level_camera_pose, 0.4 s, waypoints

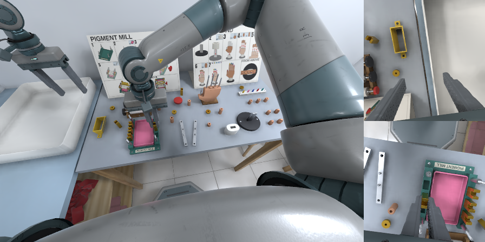R -115 427 285, 0 100 0, -99 0 -17, 14. L -469 354 405, 1 100 0, -99 1 -17, 80. Camera 500, 0 82 57, 100 0 0
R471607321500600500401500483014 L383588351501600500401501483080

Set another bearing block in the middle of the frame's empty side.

R471610321500600500401500483000
